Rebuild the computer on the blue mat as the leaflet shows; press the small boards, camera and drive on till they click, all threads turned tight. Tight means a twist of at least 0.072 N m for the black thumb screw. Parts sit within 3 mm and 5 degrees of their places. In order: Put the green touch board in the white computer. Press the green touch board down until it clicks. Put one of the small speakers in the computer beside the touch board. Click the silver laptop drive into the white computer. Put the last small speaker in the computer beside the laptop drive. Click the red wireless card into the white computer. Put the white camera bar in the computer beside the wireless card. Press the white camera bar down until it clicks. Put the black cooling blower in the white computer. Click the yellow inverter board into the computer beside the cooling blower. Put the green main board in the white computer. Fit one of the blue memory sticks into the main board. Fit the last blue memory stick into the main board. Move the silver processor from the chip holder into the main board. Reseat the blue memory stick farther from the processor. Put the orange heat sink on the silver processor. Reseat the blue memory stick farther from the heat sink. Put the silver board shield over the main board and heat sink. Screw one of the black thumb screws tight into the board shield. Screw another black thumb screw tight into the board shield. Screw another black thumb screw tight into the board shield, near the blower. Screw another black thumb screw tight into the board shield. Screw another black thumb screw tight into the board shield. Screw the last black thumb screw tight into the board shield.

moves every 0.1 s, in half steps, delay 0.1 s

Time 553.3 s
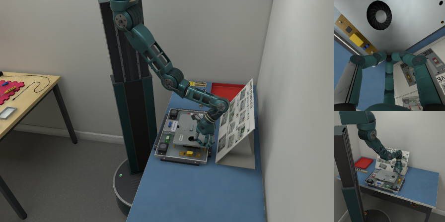C538 R541746490500600500599500516015t500483652i513507651m487508651e502667520

R502502501500452500500t500499500i502501500m498501500
R501502503500408500500t500498501i503502501m497502501
R499500504500384500500
R497500501500378500500t500498501
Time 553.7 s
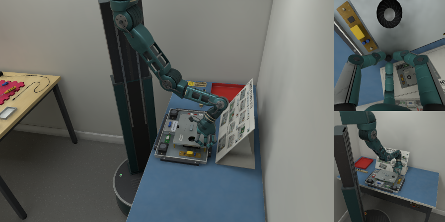C538 R542746490500600500589500546019t500482651i515509651m485509651e499670524

R498500499500376500500
R498500499499376497500
R498500499499378497500
R498500499499380497500
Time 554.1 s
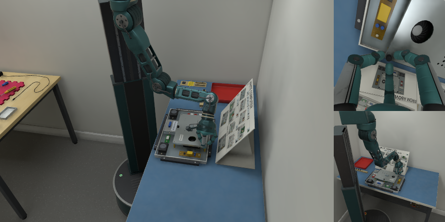C538 R541746490499600501522499597023t500480652i517510652m483510652e485678531

R500500500499386497500
R500502500499394497500t500501500
R500500500499418497500t500505500i497498500
R501500498501450498500
